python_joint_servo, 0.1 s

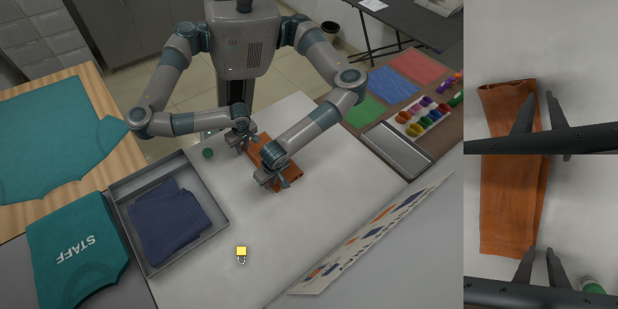R joints 82 30 -85 120 -93 88 -115, 478 -60 850, -6 11 -99, 42 -90 -12, 26. L joints 99 9 -110 77 -77 81 -90, 655 22 851, -5 12 -99, 42 -90 -13, 26. Torso joints 625. Base. Camera 1015 -195 1715, -51 8 -85, 14 99 1
right.servo_j([1.424, 0.515, -1.481, 2.093, -1.616, 1.544, -2.014])
right.gripper.move(0.026)
left.servo_j([1.725, 0.153, -1.919, 1.341, -1.350, 1.418, -1.574])
left.gripper.move(0.026)
torso.move(0.625)
base.move(0.000, 0.000, 0.000)

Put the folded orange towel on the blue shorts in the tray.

right.servo_j([1.424, 0.503, -1.485, 2.100, -1.626, 1.545, -1.996])
right.gripper.move(0.062)
left.servo_j([1.728, 0.166, -1.921, 1.358, -1.351, 1.416, -1.571])
left.gripper.move(0.062)
